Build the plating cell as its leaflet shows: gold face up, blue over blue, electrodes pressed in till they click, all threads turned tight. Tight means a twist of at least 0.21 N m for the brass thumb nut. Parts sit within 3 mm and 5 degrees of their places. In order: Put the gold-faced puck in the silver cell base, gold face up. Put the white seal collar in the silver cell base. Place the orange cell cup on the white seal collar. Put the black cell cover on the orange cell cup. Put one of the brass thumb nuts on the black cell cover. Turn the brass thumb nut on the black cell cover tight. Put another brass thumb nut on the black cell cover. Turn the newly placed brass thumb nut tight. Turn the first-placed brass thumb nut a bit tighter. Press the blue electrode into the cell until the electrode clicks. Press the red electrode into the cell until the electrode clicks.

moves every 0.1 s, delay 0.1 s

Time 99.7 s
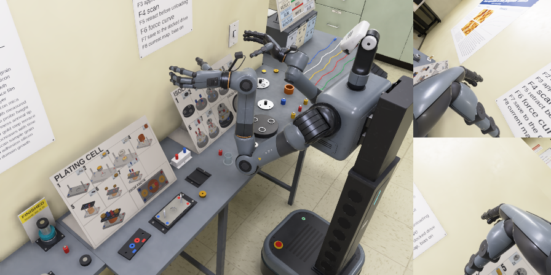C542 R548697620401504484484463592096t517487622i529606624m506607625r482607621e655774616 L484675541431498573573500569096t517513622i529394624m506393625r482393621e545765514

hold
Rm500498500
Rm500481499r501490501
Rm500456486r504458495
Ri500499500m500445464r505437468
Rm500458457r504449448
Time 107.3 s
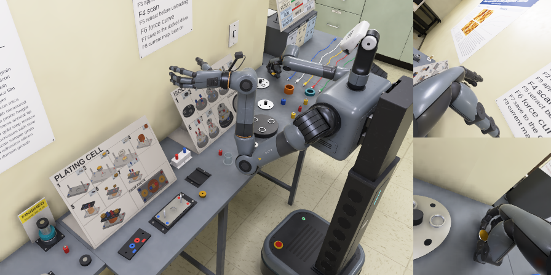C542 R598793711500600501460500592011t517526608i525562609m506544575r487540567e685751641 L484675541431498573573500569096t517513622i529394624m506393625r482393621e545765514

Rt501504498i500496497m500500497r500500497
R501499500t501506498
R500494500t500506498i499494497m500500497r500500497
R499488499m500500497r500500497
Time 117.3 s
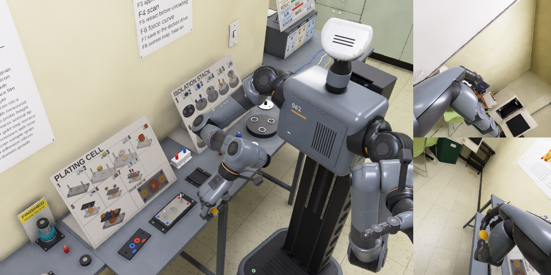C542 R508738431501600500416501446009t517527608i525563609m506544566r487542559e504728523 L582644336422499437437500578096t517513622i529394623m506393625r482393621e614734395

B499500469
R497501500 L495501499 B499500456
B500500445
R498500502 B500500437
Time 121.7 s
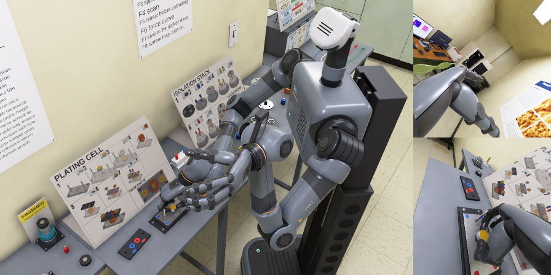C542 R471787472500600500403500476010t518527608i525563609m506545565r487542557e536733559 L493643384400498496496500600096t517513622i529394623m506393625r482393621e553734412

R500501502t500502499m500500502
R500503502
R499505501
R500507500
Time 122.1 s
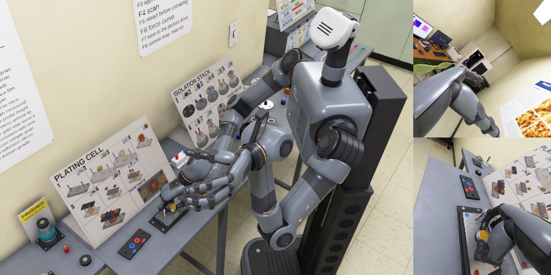C542 R471789473500600500403500477010t518527608i525563609m506544567r487542560e536733559 L493643384400498496496500600096t517513622i529394623m506393625r482393621e553734412

R500505500
R500503501
Rm500500501
Rt501503499i500495497
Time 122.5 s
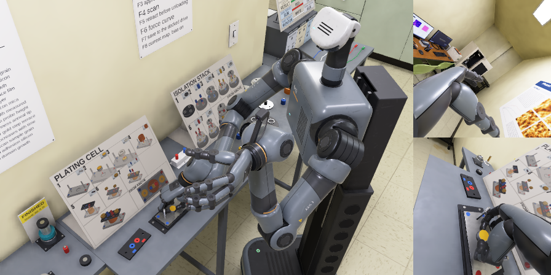C542 R471790473500600500403500476010t518527608i525563609m506544567r487542560e536733559 L494643384400498496496500600096t517513622i529394623m506393625r482393621e553734412

Ri500494497m500500499r500500499
Rt501504499m500500497r500501498
R500502501t501505499i500493497
R500500501t501505498r500501498
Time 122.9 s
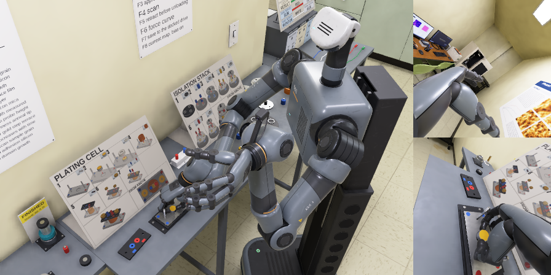C542 R471790473500600500403500476010t518527608i525563609m506544565r486543558e536733559 L494643384400498496496500600096t517513622i529394623m506393625r482393621e553734412

R500499500
R500498500m500501499
R500497499
R500499499
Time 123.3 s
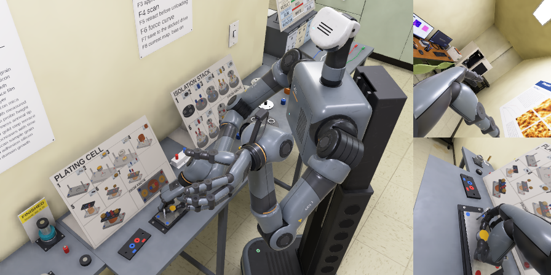C542 R471789473500600500403500477010t518528608i525563609m506545564r486543557e536733559 L493643384400498496496500600096t517513622i529394623m506393625r482393621e553734412

R501502499
R501503500
R500503500
hold
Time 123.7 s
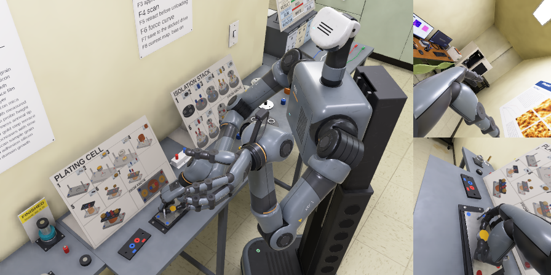C542 R471790472500600500403500476010t518528607i525563609m506545564r486543557e537733559 L494643384400498496496500600096t517513622i529394623m506393625r482393621e553733412

R500502501
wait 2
R500501500
R500499500
R500498500
hold
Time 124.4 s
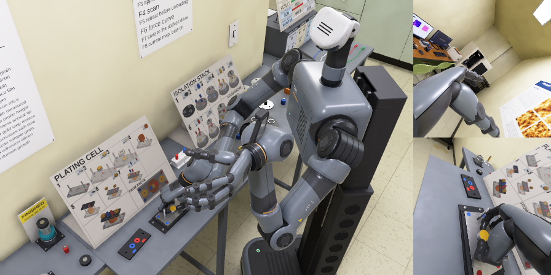C542 R471789472500600500403500477010t518528607i525563609m506545564r486543557e537733559 L493643384400498496496500600096t517513622i529394623m506393625r482393621e553734412

R500500500
R500502500
R500503500
R500503500
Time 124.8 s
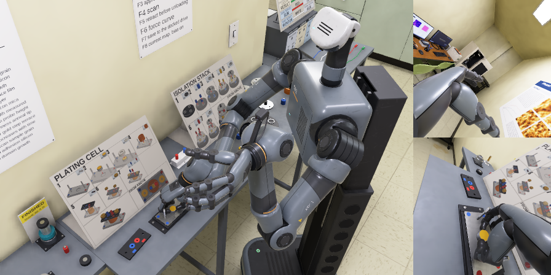C542 R471790472500600500403500476010t518528607i525563609m506545564r486543557e537733559 L494643384400498496496500600096t517513622i529394623m506393625r482393621e553733412

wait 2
R500501500
R500499500
R500498500
hold
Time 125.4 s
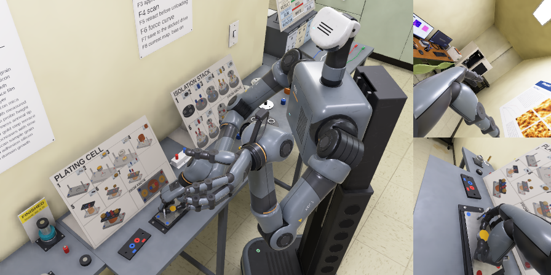C542 R471790472500600500403500477010t518528607i525563609m506545564r486543557e537734559 L493643384400498496496500600096t517513622i529394623m506393625r482393621e553734412

R500499499
R500502499
R500503500
R500504500
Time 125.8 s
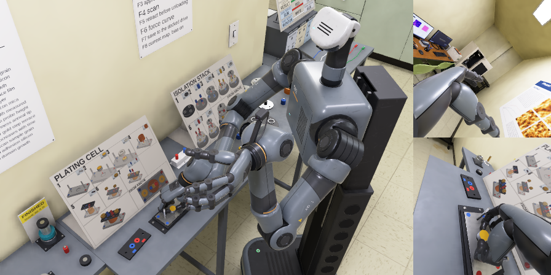C542 R471789472500600500403500476010t518528608i525562609m506545564r486543557e537734558 L494643384400498496496500600096t517513622i529394623m506393625r482393621e553733412

hold
hold
R500501500
R500499499
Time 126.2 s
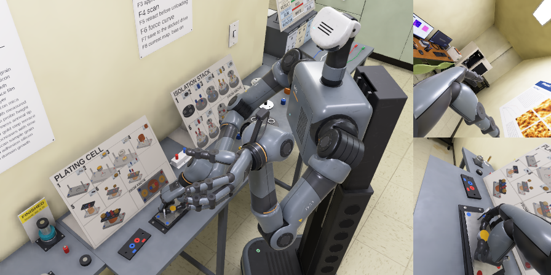C542 R471790472500600499403500476010t517528607i525562609m506545564r486543557e537734559 L494643384400498496496500600096t517513622i529394623m506393625r482393621e553734412

R501498499
R501497499
R500499499
R500502499
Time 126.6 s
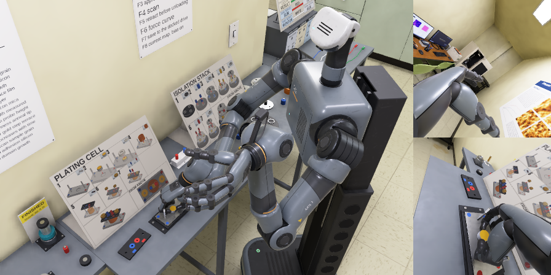C542 R471789472500600500403500477010t517528607i525562609m506545564r486543557e537734558 L493643384400498496496500600096t517513622i529394623m506393625r482393621e553734412

R500504500
R501504500
hold
hold
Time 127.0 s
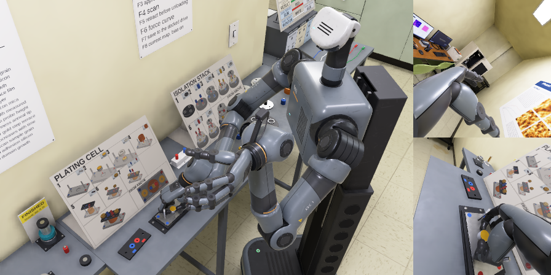C542 R472790472500600499403500476010t517528607i525562609m506545564r486543557e537734558 L494643384400498496496500600096t517513622i529394623m506393625r482393621e553734412

R501501500
R501499500
R501498500
R501498499
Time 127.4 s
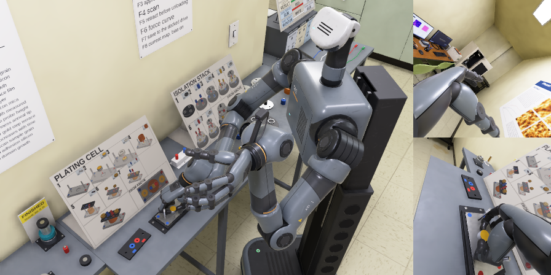C542 R472789471500600500403500477010t518528607i525562609m506545564r486543557e537734558 L493643384400498496496500600096t517513622i529394623m506393625r482393621e553734412

R501500499
R500502500
R500503500
R500503500
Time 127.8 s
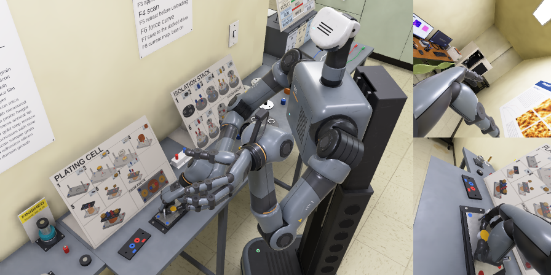C542 R472789471500600500403500476010t518528607i525562609m506545564r486543557e537734558 L493643384400498496496500600096t517513622i529394623m506393625r482393621e553733412

hold
hold
R500501500
R500500501
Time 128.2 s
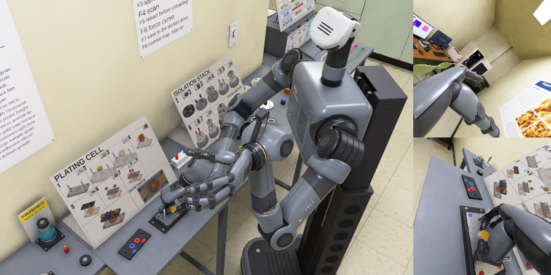C542 R472789471500600500403500476010t518528607i525562609m506545564r486543557e537734558 L494643384400498496496500600096t517513622i529394623m506393625r482393621e553734412

R500499502
R499499502
R499500502
R499500502e497497503
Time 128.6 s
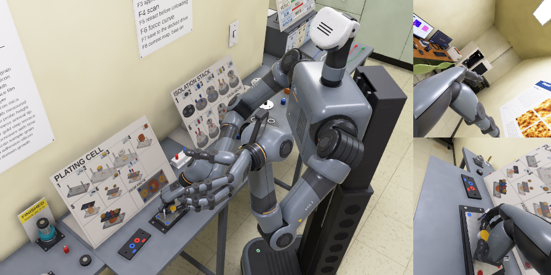C542 R472789472500600500403500477010t518528607i525562609m506545564r486543557e537734558 L493643384400498496496500600096t517513622i529394623m506393625r482393621e553734412

hold
hold
hold
Rt500502499i500496498
Rt500499500i500499500
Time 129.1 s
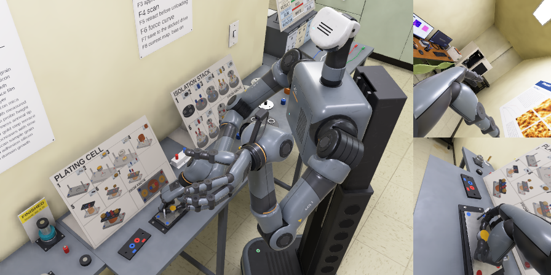C542 R471790472500600500403500477010t517528607i525563609m506545564r486543557e536733559 L493643384400498496496500600096t517513622i529394623m506393625r482393621e553734412

Ri500501500
Rt500498500i500502500
Rt500498500i500503500
Rt500497501i500503500
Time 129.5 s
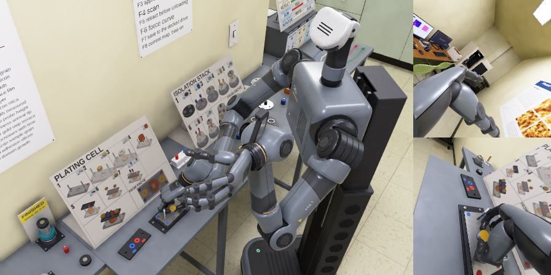C542 R471789472500600500403500477013t517526608i526565609m506545564r486543557e536733559 L493643384400498496496500600096t517513622i529394623m506393625r482393621e553734412

Rt500495500i500506500m500499504r500499504
Rt500498500m500498507r500499505
Rm500498507r500499505
Rm500500506r500499505
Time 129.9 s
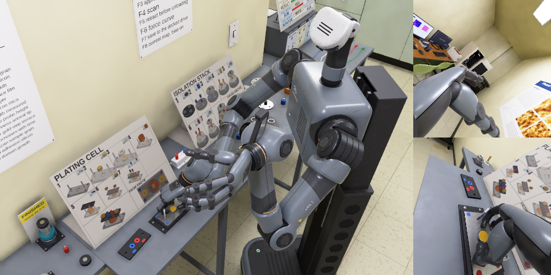C542 R471789472500600500403500477018t517522608i526570609m506543571r487542562e536733559 L493643384400498496496500600096t517513622i529394623m506393625r482393621e553734412

Rm500500504r500499504
Rm500501503r500499504
Rm500500502
hold
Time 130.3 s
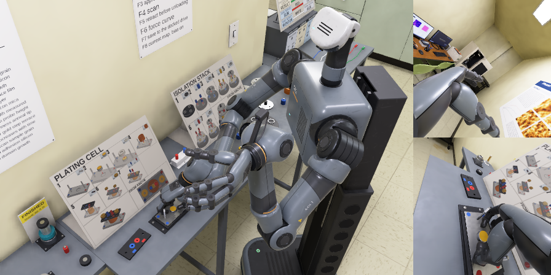C542 R471789472500600500403500477018t517523608i526571609m506544575r487540567e536733559 L493643384400498496496500600096t517513622i529394623m506393625r482393621e553734412

hold
Lm500501500
Lm500515500r501508501
Lm500547486r503537497
Li500501500m500555466r505562472
Lm500542454r504555453
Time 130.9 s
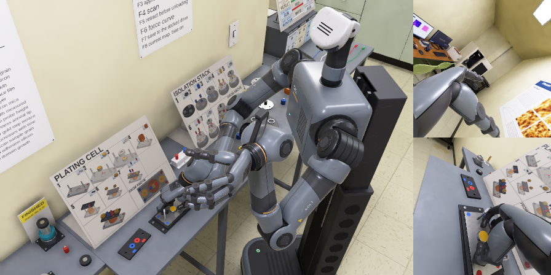C542 R471789472500600500403500477018t517523608i526571609m506544575r487540567e536733559 L493643384400498496496500600086t517513622i529394624m506427618r484418621e553734412

Lm500518465r501528452
hold
Lm500502494r500500490
Lr500499496
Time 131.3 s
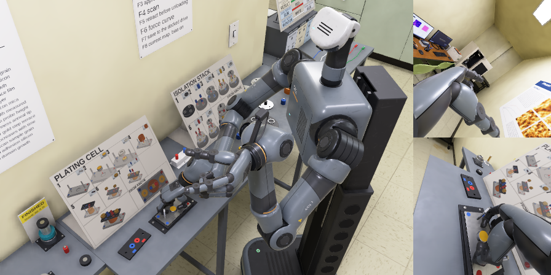C542 R471789472500600500403500477018t517523608i526571609m506544575r487540567e536733559 L493643384400498496496500600071t517513622i529395624m506456576r487460569e553734412

Lm500500499e506499491
Lr500500499e517497474
Le525493463
Le528490461
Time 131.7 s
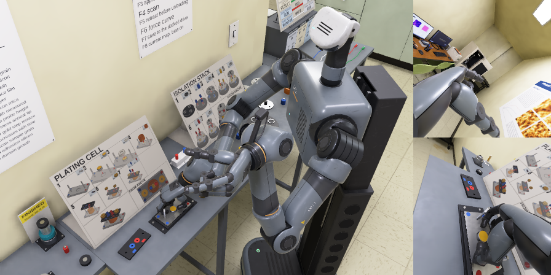C542 R471789472500600500403500477018t517523608i526571609m506544575r487540567e536733559 L493643384400498496496500600071t517513622i529395624m506456575r487460567e559732403

Le529486462
L500500501e529483464
R500500501 Le530481467
Le530478470
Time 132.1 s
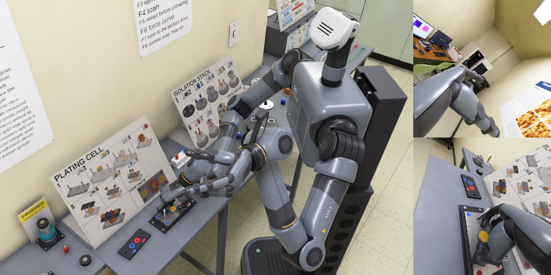C542 R471789472500600500403500476018t517523608i526571609m506544575r487540567e536733559 L493643384400498496496500600071t517513622i529395624m506456575r487460567e572725387

Le530475472
Le530473475
R500497500 L499500502500502499500t500496501i499509501e525476481
R500492500 L497501508500505498500t500490502i499515502e513487490
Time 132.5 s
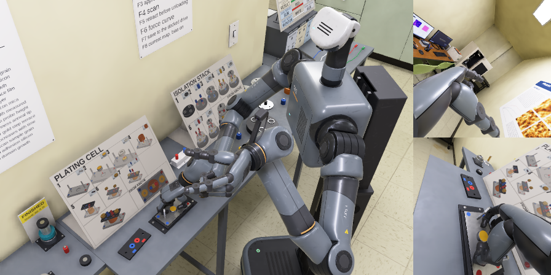C542 R471789472500600500403500477018t517523608i526571609m506544575r487540567e536733559 L493643384400498496496500600071t517513622i529395624m506456575r487460567e585714376

R500484500 L493503515500510495500t500489501i499515497
R500472500 L488505525499517492500t500489500i499513491
R500461501 L484508535498523489500t500490495i499512485
R499454503499499500500 L483512543496528487500t500488488i499510488e495496499
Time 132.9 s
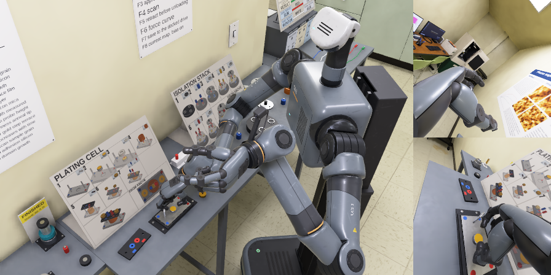C542 R471777472500600499403500477018t517523608i526571609m506544575r487540567e534731561 L488646395403510520521500598044t517497623i527418616m506456575r487460567e584713376

R500452510497497499500 L484514548495531487500t500487485i500504493e496494498
R504455521495495498500 L486517551493531487500t500491492i500500499
R508461533494494497500 L487520552492530488500t500492500i499509497m500500498r500500498
R512470541493494496500e513491546 L490522552491530490500t500499498i500501500m500500501r500499500
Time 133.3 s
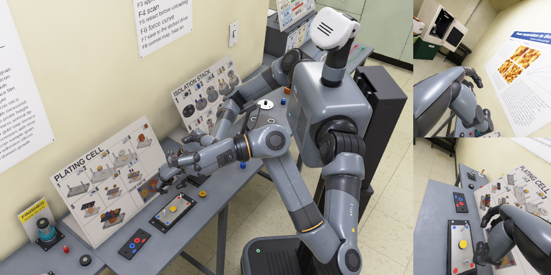C542 R473758481502600493404500470018t517523608i526571609m506544575r487540567e534728572 L482654418425531559562500579028t517484611i527424609m506456574r487460566e581710375

R515477545493493496500 L494524552491529491500t501496497i500504498m500500499r500500499
R518481547493493496500 L497526551491527493500t500501496i500496501m500500501r500500501
R519484548492493496500 L500528549490526494500
R519487549491493495500 L503530549490525495500
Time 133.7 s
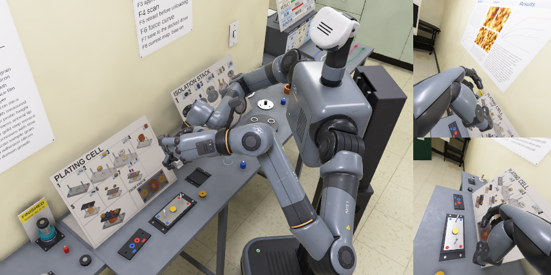C542 R480749498508598483408501462018t517523608i526571609m506544575r487540567e546723594 L481665439454545577586500551025t518482608i527426608m506456574r487460566e576707375

R520490549491493495500 L506531549490523496500
R521492549492493495500 L509532548490522497500
R523494549492494494500 L512533547490521498500
R524497548492495494500 L514534546490520499500
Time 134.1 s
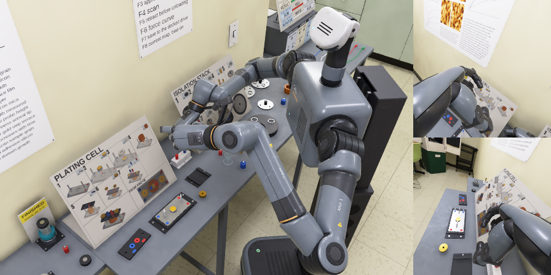C542 R490744521518594471412502452018t517523608i526571609m506544575r487540567e565713612 L486681463488560579599500515027t517483608i527424609m506456575r487460567e570706376

R525499547492496495500 L517535544490519499500
R527501547491497495500 L519535543489518500500
R528504546492499494500 L520535543489518501500
R529507546492500494500 L522535542490517502500
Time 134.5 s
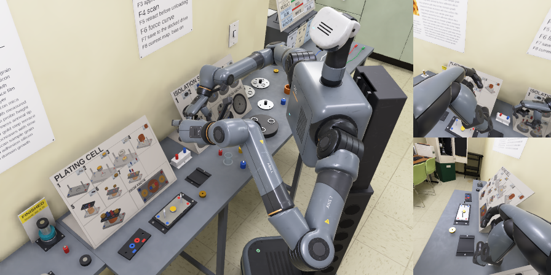C542 R501744539525589461415501448018t517523608i526571609m506544575r487540567e587703620 L494695480507571570599500490027t517483608i527424609m506456575r487460567e562706380

R531508545492501495500 L524535541490516502500
R532510544493503495500 L526535540489515503500e479519523
R533511543493505495500 L527534539489515504500e479521527
R535513542493506496500 L527534540490515505500
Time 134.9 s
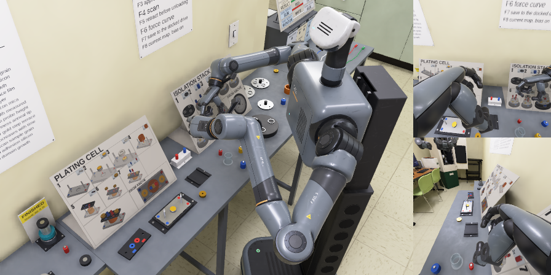C542 R514747557529582451413501450018t517523608i526571609m506544575r487540567e609706616 L505711497520582554594500466027t517483608i527424609m506456575r487460567e553713389

R536514541494508496500 L528534540490515505500
R537514540494509496500 L529534539490515505500
R538514540494510497500 L529534539491516506500
R538515539494511497500 L530534540491516507500
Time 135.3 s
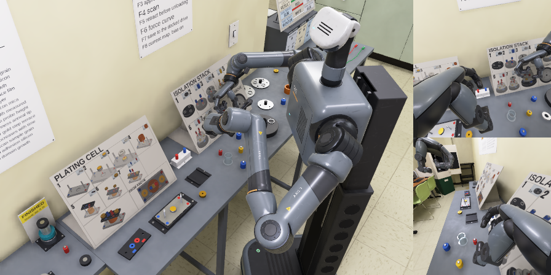C542 R530752574526575440408500461018t517523608i526571609m506544575r487540567e629707606 L518726515524590536583500444027t517483608i527424609m506456575r487460567e543717402

R539515539495512497500e533509467 L530533540492516507500
R540514539495513498500e528522458 L531533539492516508500
R541514538495514499500e521529453 L531533539493516508500
R541514536496515499500e513529454 L531533539494516508500
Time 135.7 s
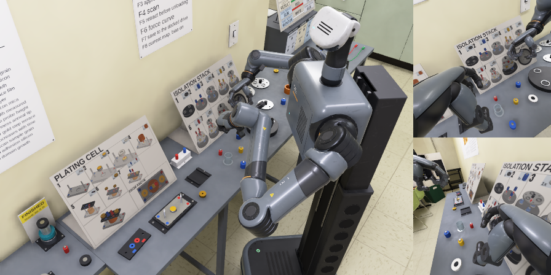C542 R546757590515570430402500479018t517523608i526571609m506544575r487540567e641715589 L531742532520597517567500425027t517483608i527424609m506456575r487460567e536719419

R541514536496516499500e508523461 L531533539495517508500
R542513536496516499500e504517468 L531534539496517508500
R542512536497516499500e505508478 L531534539496518508500e493497543
R541512536497517499500 L531534539497519508500e494494544
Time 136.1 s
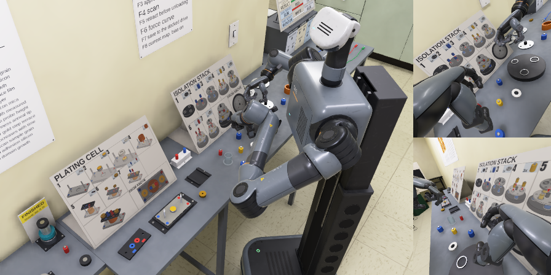C542 R563762606497566425400499503018t517523608i526571609m506544575r487540567e644722574 L545757549510599505545500411027t517483608i527424609m506456575r487460567e532720438

R541510536497517500500 L528534535498518507500e497493541
R541508536498518501500 L523532528499515505500e502496533
R540507536499518500500 L516527519500510503500e505502522
R539506536499517500500 L507520509501505501500
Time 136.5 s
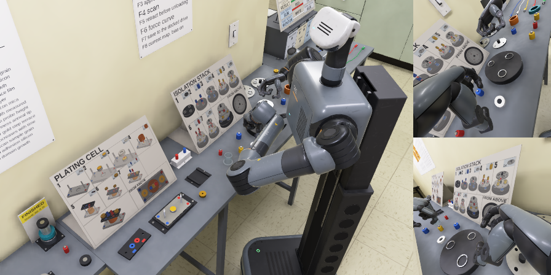C542 R580766623476563426405499530018t517523608i526571609m506544575r487540567e647721572 L556772562500600499521499402027t517483608i527424609m506456575r487460567e532719453

R538505536499517500500 L501513502
R537504536499518500500 L499507500
R537503537499518500500
R536502539500518500500
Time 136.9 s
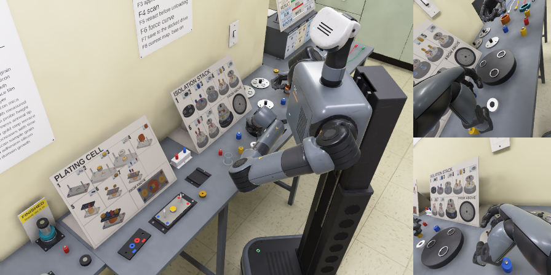C542 R596768639457562434416500554018t517523608i526571609m506544575r487540567e646720575 L557777564500600500518500402027t517483608i527424609m506456575r487460567e534720454

R535502540501517500500
R534501539501517499500
R532502540500517499500
R530506541501516499500
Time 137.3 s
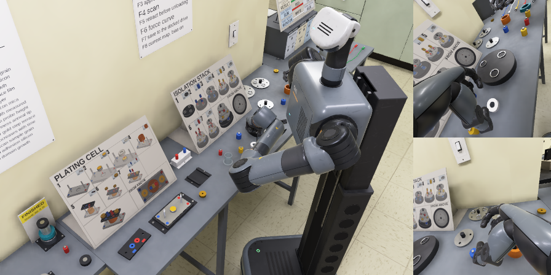C542 R611769657442562448433500574018t517523608i526571609m506544575r487540567e644718583 L557777564500600500519500402027t517483608i527424609m506456575r487460567e534720454

R526512538501516498500
R518519530501515498500 L500500500
R510522521501512498500
R503518511501508498500
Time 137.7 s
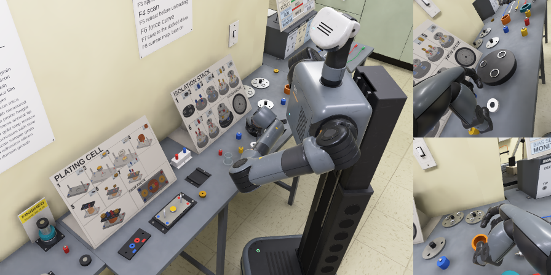C542 R621775673432563463452500588018t517523608i526571609m506544575r487540567e637716593 L557777564500600500519500402027t517483608i527424609m506456575r487460567e534720453

R500511505500505498500
R500505501500502499500
hold
hold
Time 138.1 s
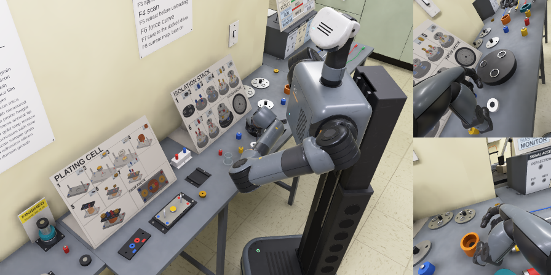C542 R621779675431564467457500590018t517523608i526571609m506544575r487540567e636717594 L557777564500600500519500402027t517483608i527424609m506456575r487460567e534720453

L499501500500498500500
L498503500500496500500
L498508500500492500500
L497515501500488500500
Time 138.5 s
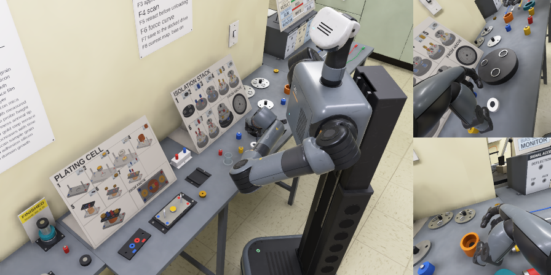C542 R621779675431564467457500590018t517523608i526571609m506544575r487540567e636717594 L556779564500600500525500403027t517483608i527424609m506456575r487460567e535722454

L498523501500486500500e524526500
L499529501500486500500e535535498
L499528500500490501500e532530497
L500523499e519517498
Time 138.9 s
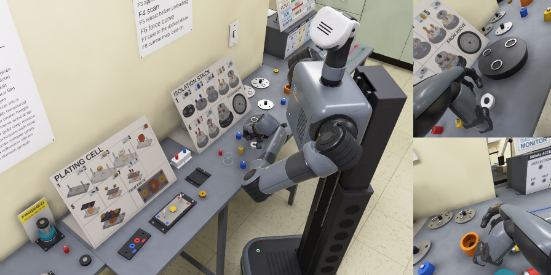C542 R621779675431564467457500590018t517523608i526571609m506544575r487540567e636717594 L555790564500600500543500410027t517483608i527424609m506456575r487460567e547734453

L500514500e511509498
L500506500e508506498
L500505499e505504498
hold
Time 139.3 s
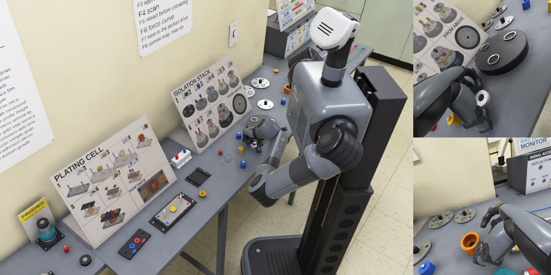C542 R621779675431564467457500590018t517523608i526571609m506544575r487540567e636717594 L555792564500600500543500410027t517483607i527424608m506456575r487460567e551737453

hold
L500505499t500495501i500504501
hold
Li499504501
L500505499i499504500
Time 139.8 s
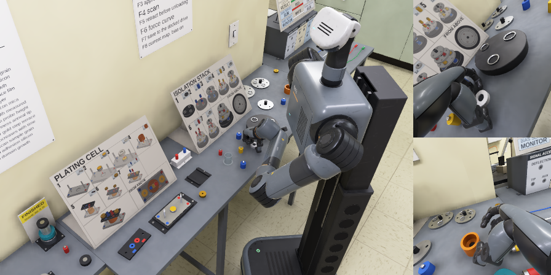C542 R621779675431564467457500590018t517523608i526571609m506544575r487540567e636717594 L555792564500600500543500410022t517480607i526427608m506456575r487460567e551737453

Li499505500
Lt500498500
L500505499500500500500t501497501i500504501
Lt501500501i500500501
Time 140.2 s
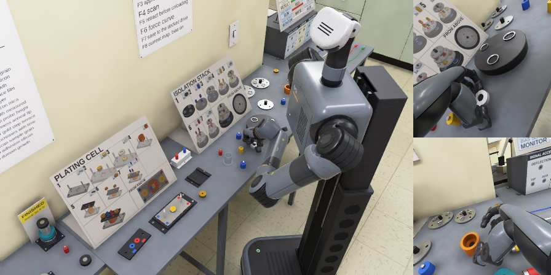C542 R621779675431564467457500590018t517523608i526571609m506544575r487540567e636717594 L556793564500600501543501410018t517479607i526432608m506456575r487460567e551737453

Lt501498500i500502499m500500499r500500499
Lt501496499i500504498m500500497r500500497
L499504499
L499499499t501495500i500506499m500500497r500500497
L498492498m500500497r500500497
